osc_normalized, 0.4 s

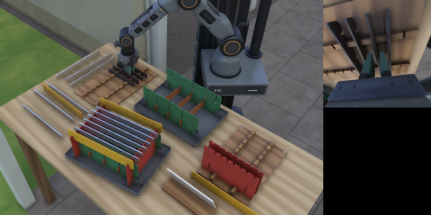R 74 -482 838, 0 0 -100, -75 66 0, 16. Base. Camera 1446 -340 1952, -70 1 -71, 1 100 0

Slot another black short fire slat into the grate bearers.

[0.003, -0.002, -0.002, 0.000, 0.000, 0.000, 1.00, 0.000, 0.000, 0.000]
